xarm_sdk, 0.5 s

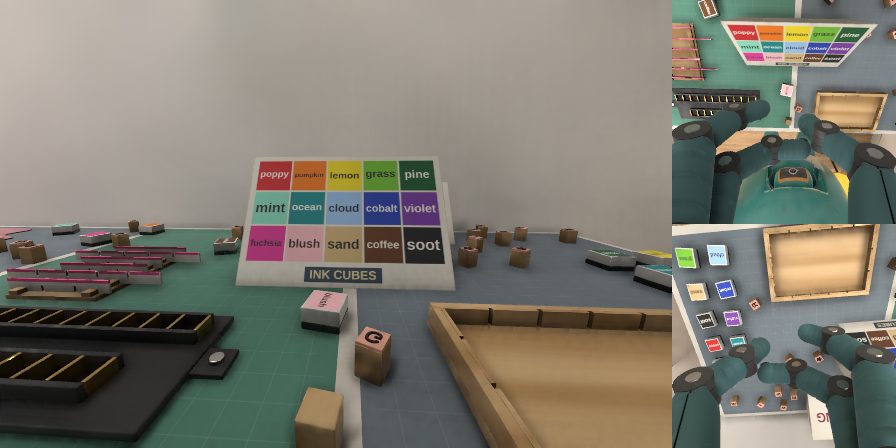R 379 -227 227, 0 0 -100, 0 100 0, 7, tips 0 -21 146, 12 20 147, -12 -13 126. L 439 45 318, 0 0 -100, 0 -100 0, 7, tips 0 21 146, 12 -20 146, -12 13 126. Base. Camera 185 7 125, 98 9 -19, 9 -100 0
right.set_servo_cartesian([378.9, -227.4, 227.4, 179.9, -0.1, 180.0])
right.set_gripper_position(46)
right.move_thumb(0.0, -20.6, 145.8)
right.move_index(11.5, 19.8, 146.8)
right.move_middle(-11.5, -13.1, 126.1)
left.set_servo_cartesian([439.2, 44.8, 318.2, -180.0, 0.1, 0.0])
left.set_gripper_position(46)
left.move_thumb(0.0, 20.7, 145.6)
left.move_index(11.5, -19.7, 146.4)
left.move_middle(-11.5, 13.2, 125.9)
base.move(0.0, 0.0, 0.0)

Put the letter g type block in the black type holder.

right.set_servo_cartesian([376.9, -225.8, 228.6, 180.0, 0.0, 180.0])
right.move_thumb(0.0, -20.4, 145.8)
right.move_index(11.5, 19.2, 146.5)
right.move_middle(-11.5, -13.2, 126.7)
left.set_servo_cartesian([437.0, 46.7, 319.1, -180.0, 0.0, 0.0])
left.set_gripper_position(48)
left.move_thumb(0.0, 20.6, 145.6)
left.move_index(11.5, -20.4, 146.8)
left.move_middle(-11.5, 13.1, 125.9)
base.move(17.0, -12.1, 1.2)
